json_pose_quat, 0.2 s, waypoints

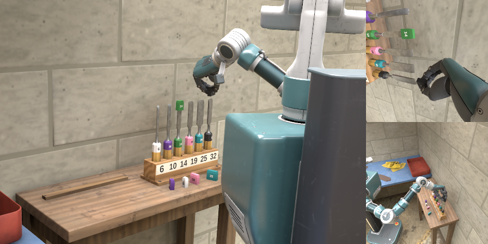R 735 -40 259, 57 -42 -71, 59 81 0, 8, tips 15 34 124, 24 56 125, 6 57 125, -10 42 56, -22 42 51. Base. Camera -673 382 502, 94 -23 -24, -22 -97 5
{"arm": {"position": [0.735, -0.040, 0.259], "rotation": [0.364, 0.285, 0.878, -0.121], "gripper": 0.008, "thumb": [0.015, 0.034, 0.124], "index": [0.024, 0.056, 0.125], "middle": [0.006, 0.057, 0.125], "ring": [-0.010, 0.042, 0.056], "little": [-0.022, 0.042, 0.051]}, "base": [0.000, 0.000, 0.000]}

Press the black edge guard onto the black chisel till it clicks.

{"arm": {"position": [0.736, -0.039, 0.256], "rotation": [0.365, 0.284, 0.879, -0.117], "gripper": 0.000, "thumb": [0.016, 0.045, 0.121], "index": [0.023, 0.051, 0.123], "middle": [0.006, 0.052, 0.123], "ring": [-0.010, 0.043, 0.056], "little": [-0.021, 0.041, 0.051]}}
